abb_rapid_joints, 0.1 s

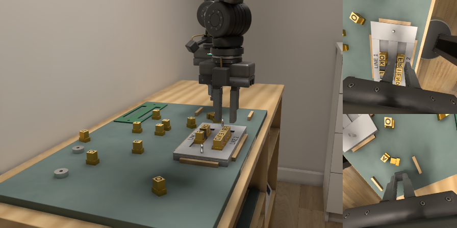R joints 108 24 -121 113 -62 8 -83, 474 -190 90, -3 0 -100, 98 -20 -2, 15. L joints 104 -3 -111 115 -65 3 114, 383 8 81, 0 0 -100, -100 5 0, 23. Torso joints 740. Base. Camera 165 732 307, 42 -86 -28, -90 -43 -3
T_ROB_R: MoveAbsJ [107.9,23.8,-121.3,112.8,-62.4,7.7,-82.8], vmax, fine, tool0;
T_ROB_R: g_MoveTo 14.9;
T_ROB_L: MoveAbsJ [103.5,-2.6,-111.0,115.4,-65.2,3.2,113.6], vmax, fine, tool0;
T_ROB_L: g_MoveTo 23.1;
Set_torso [740.5];
Set_base [0.0,0.0,0.0];

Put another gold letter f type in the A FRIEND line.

T_ROB_R: MoveAbsJ [108.0,23.8,-121.3,112.8,-62.4,7.8,-82.7], vmax, fine, tool0;
T_ROB_R: g_MoveTo 0.0;
T_ROB_L: MoveAbsJ [104.7,1.2,-112.2,118.8,-64.2,2.6,92.7], vmax, fine, tool0;
